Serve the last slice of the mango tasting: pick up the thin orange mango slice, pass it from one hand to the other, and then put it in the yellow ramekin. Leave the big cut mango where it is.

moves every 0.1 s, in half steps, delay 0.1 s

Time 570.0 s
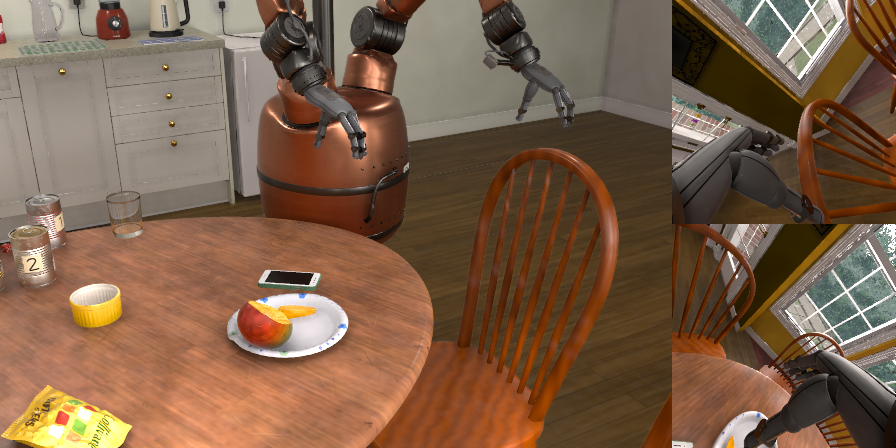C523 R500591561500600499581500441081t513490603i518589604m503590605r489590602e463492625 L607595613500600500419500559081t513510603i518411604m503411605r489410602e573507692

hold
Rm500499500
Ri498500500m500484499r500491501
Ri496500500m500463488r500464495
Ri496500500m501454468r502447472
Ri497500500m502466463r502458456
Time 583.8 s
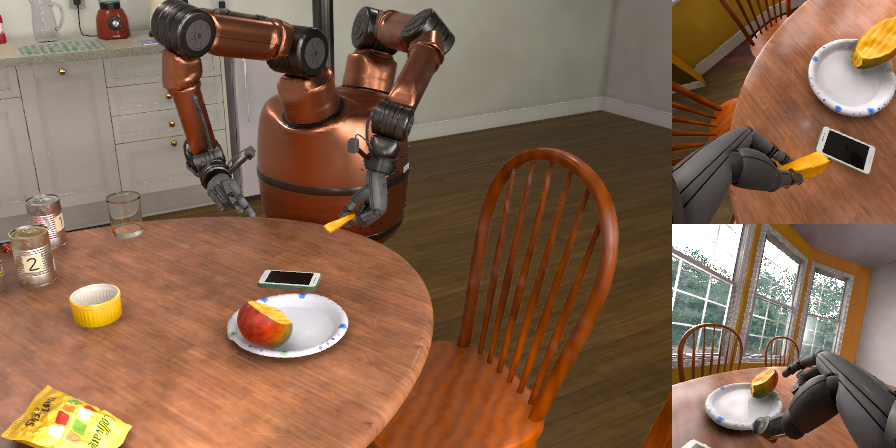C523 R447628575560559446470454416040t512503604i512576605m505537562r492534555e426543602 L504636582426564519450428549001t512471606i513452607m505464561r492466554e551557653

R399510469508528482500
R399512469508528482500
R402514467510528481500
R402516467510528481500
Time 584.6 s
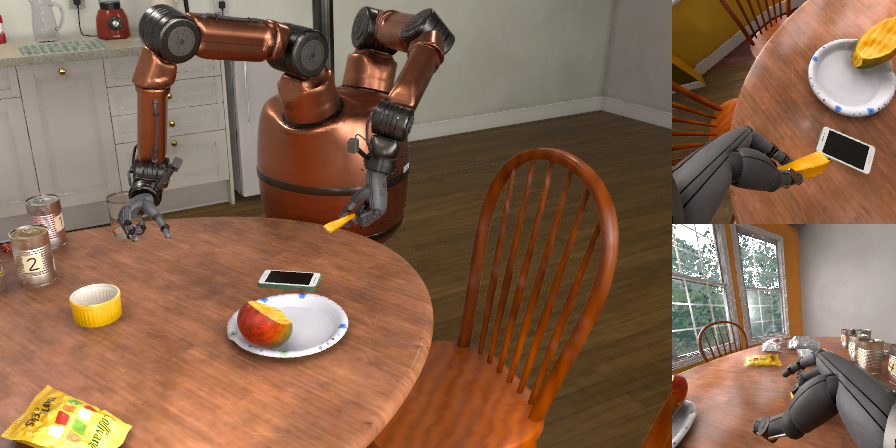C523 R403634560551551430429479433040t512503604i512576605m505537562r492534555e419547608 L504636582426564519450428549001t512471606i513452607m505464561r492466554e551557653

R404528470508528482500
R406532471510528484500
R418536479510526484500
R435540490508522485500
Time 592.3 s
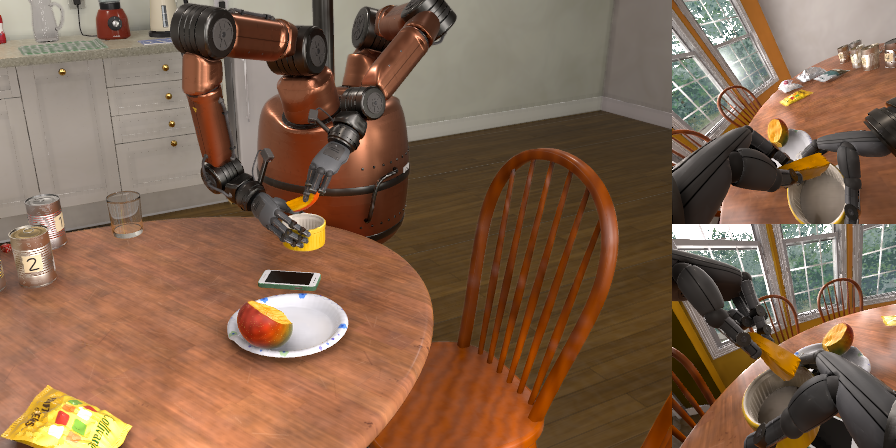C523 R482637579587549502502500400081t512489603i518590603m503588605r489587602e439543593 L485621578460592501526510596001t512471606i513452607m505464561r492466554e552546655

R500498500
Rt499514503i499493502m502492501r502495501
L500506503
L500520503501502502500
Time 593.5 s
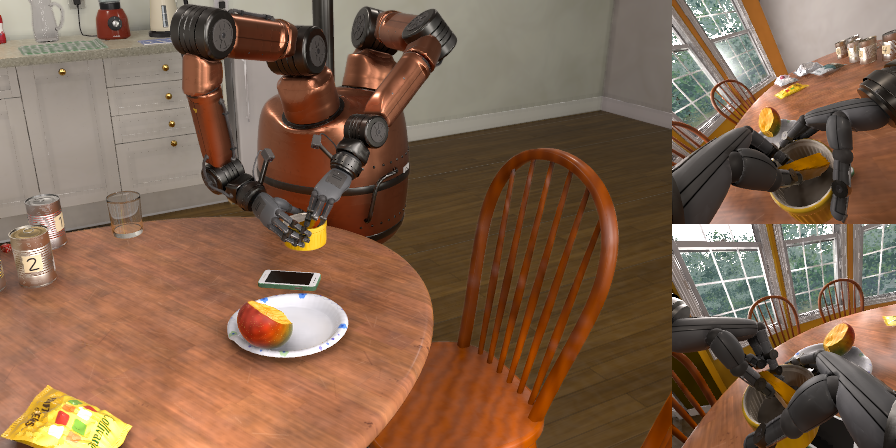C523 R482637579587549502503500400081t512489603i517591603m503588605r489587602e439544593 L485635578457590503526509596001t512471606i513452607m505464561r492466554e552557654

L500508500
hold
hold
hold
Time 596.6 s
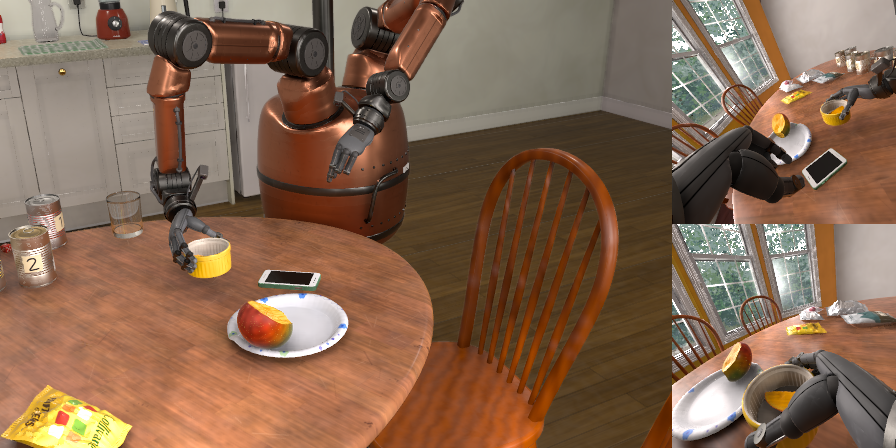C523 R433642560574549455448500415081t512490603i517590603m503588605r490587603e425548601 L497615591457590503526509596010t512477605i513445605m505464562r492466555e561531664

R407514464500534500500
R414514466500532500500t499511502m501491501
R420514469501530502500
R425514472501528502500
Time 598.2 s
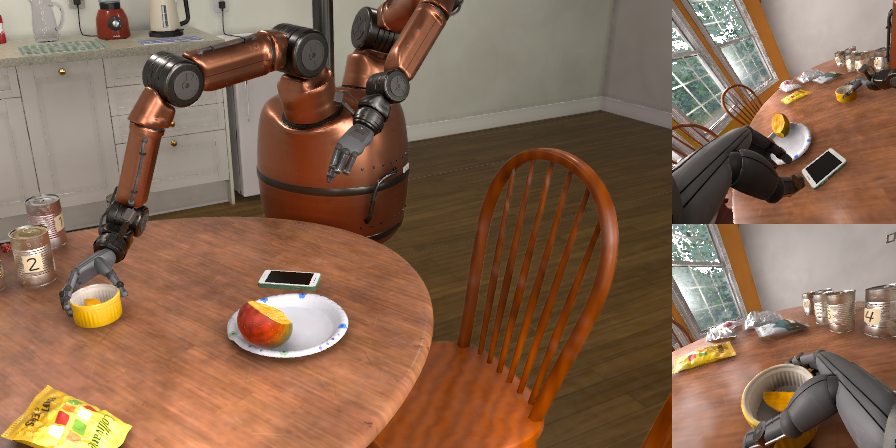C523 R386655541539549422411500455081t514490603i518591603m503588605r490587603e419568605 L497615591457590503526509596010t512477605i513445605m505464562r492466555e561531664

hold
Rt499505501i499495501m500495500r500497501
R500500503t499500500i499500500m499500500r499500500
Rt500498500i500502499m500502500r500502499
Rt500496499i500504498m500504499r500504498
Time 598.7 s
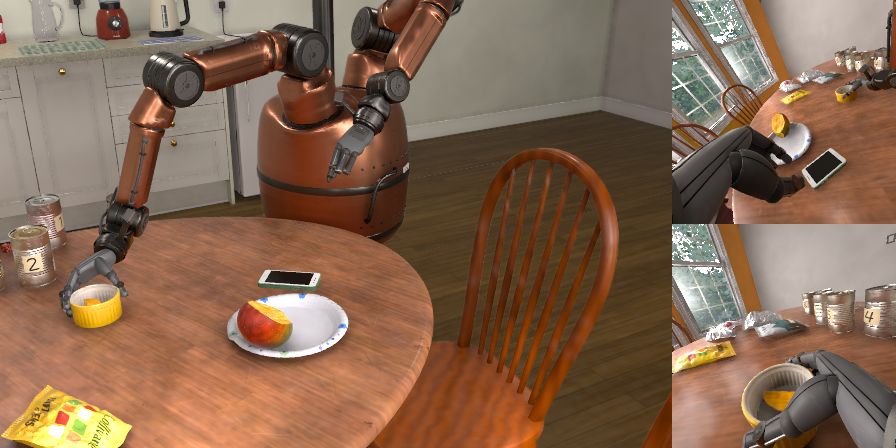C523 R386655541539549422411500455081t514489603i518593602m503590605r489588603e419568605 L497615591457590503526509596010t512477605i513445605m505464562r492466555e561531664

R498498501t500493497i500510493m500509494r501508496
R497496505t500487491i500515488m500512491r500511494
R492484515t499490493i500510493m500508494r500509495
R487470527t497497497i500501500m500504498r500506496
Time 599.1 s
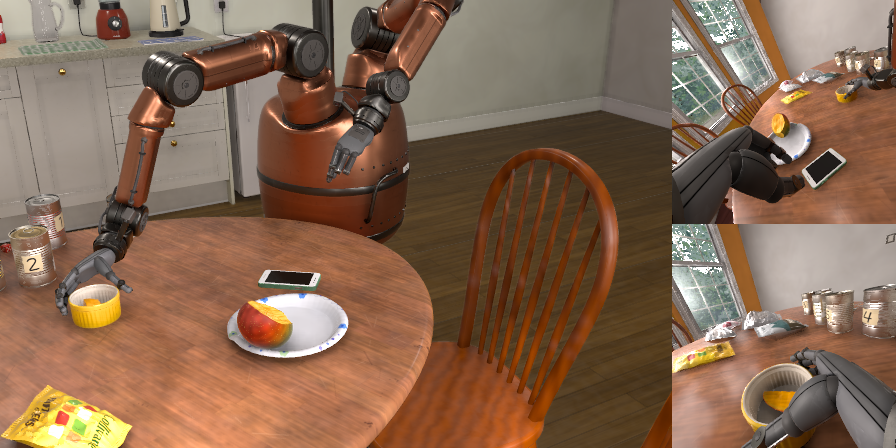C523 R385654543539549422411500455081t513476596i518606592m503601598r490600597e419566605 L497615591458590503526509596010t512477605i513445605m505464562r492466555e561531664

R479446540t499500500i500495505
R476428548t500502501i500495504
R479424543500500500500t501501500
R484434530
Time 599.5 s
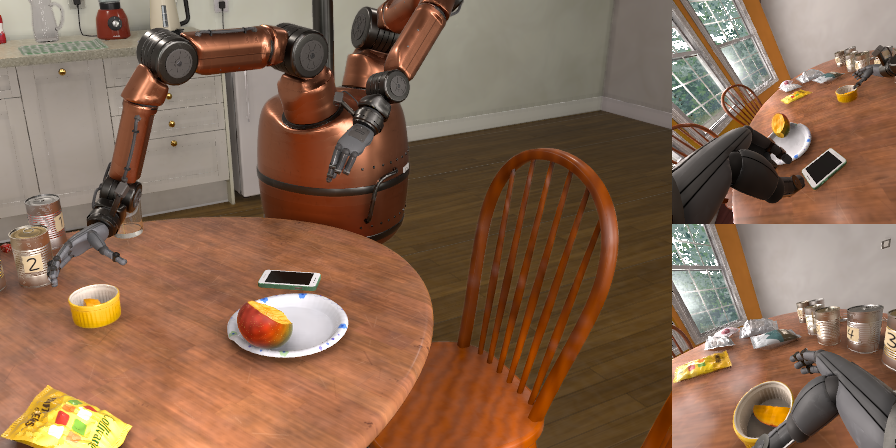C523 R380641552539549422411500455081t512477596i518602597m503602598r490602595e417553609 L497615592458590503526509596010t512477605i513445605m505464562r492466555e561531664

R490450519
R494466511
R497484505
hold
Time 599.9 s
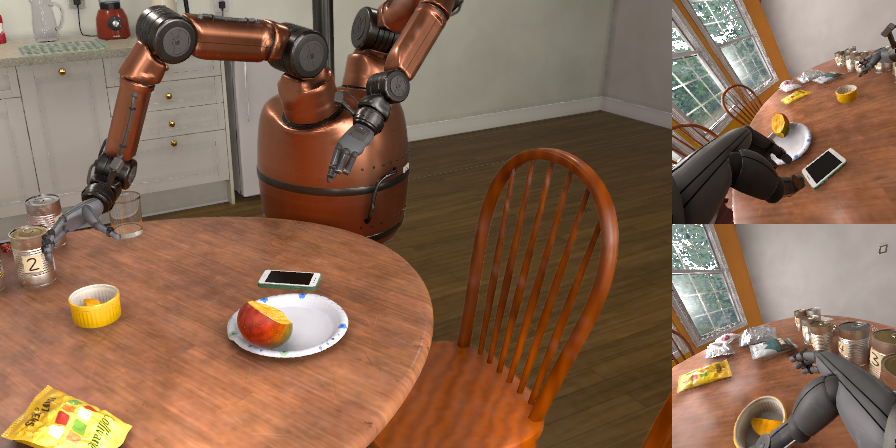C523 R379633555539549422411500455081t513477596i518601597m503602598r490602595e417546610 L497615592458590503526509596010t512477605i513445605m505464562r492466555e561531664

hold
R502498499
hold
hold
R500500500
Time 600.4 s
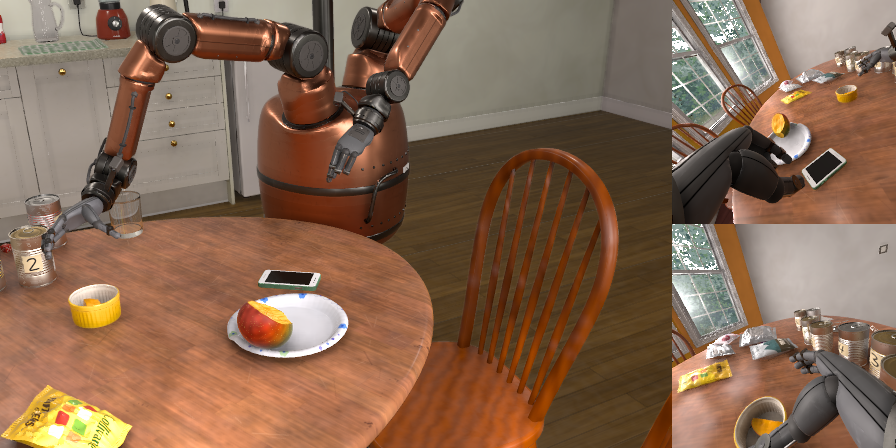C523 R379633554539549422411500455081t513477596i518601597m503602598r490602595e417546610 L497615592458590503526509596010t512477605i513445605m505464562r492466555e561531664

hold
hold
hold
hold
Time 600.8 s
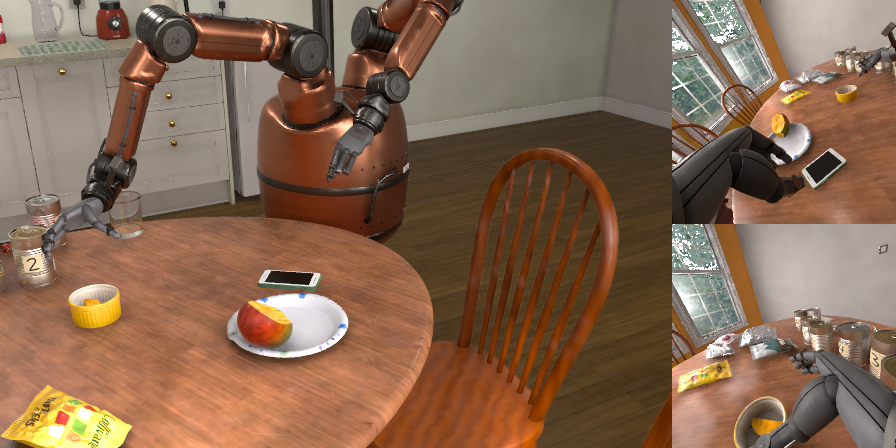C523 R379633554539549422411500455081t513477596i518601597m503602598r490602595e417546610 L497615591458590503526509596010t512477605i513445605m505464562r492466555e561531664

hold
hold
hold
hold
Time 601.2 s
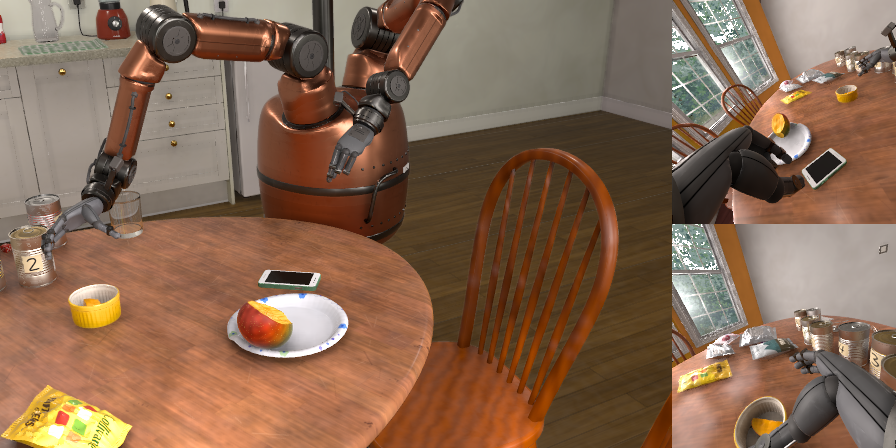C523 R379633554539549422411500455081t513477596i518601597m503602598r490602595e417546610 L497615591458590503526509596010t512477605i513445605m505464562r492466555e561531664

done
